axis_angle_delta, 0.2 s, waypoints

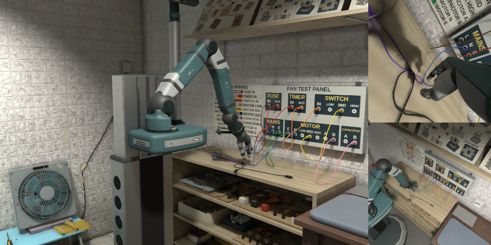R 121 486 57, 20 2 -98, -13 99 0, 17, tips 14 25 124, 16 69 126, 6 44 74. Base. Camera 1157 -831 457, -75 65 -14, 66 75 -1

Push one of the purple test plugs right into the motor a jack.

position: 0.2 0.0 0.0; rotation: 0.40 -0.84 0.37 0.1; gripper: 1.7; thumb: 0.1 0.0 0.0; index: 0.1 0.0 0.0; middle: 0.0 0.0 0.0
base: 0.0 0.0 0.0
